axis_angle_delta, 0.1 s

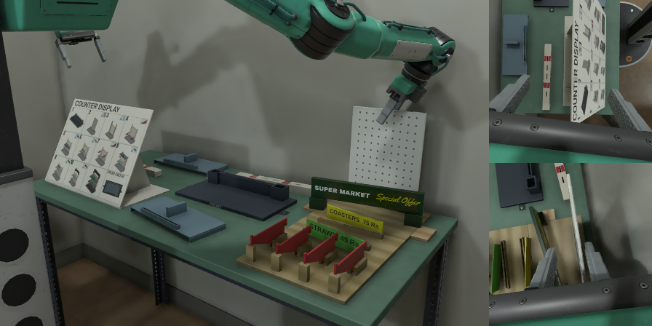R 702 -445 250, -2 50 -86, 100 5 1, 39. L 384 456 388, 5 -45 -89, -99 10 -10, 110. Base. Camera -402 -935 478, 71 64 -29, 66 -75 -2

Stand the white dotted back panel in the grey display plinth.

right position: 0.0 -0.1 0.0; gripper: 0.0
left position: 0.0 0.0 0.0
